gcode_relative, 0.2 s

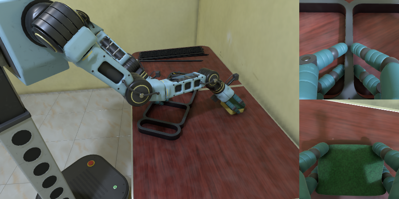R 627 -497 726, 59 -35 -73, -50 -86 0, 59, tips 19 -36 131, 19 40 131, -19 48 131, -19 -44 131. L 449 -240 729, 25 -68 -69, -94 -35 0, 4, tips 19 10 131, 19 -10 131, -19 -11 132, -19 11 131. Camera -135 -743 1288, 56 58 -58, 68 -73 -7

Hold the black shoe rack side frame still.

T1 G91 G1 X-1.1 Y20.2 Z0.2 A0.0 B0.0 C0.0 S58.2
T2 G91 G1 X0.2 Y-0.1 Z-0.1 A0.0 B0.0 C0.0 S3.9
